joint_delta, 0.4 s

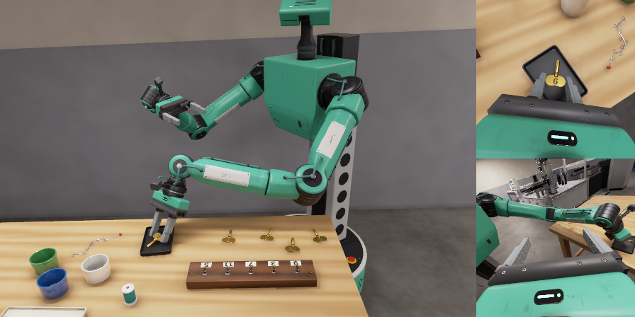R joints 52 21 -29 94 116 -81 136, 567 -18 269, -29 94 -19, 96 28 -6, 110. L joints 59 24 -53 75 28 -83 -125, 809 230 21, 53 18 -83, 32 -95 0, 39. Torso joints 545. Camera 1034 1063 626, -47 -78 -41, -84 53 -4

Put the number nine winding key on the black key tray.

L498500500499499504501513
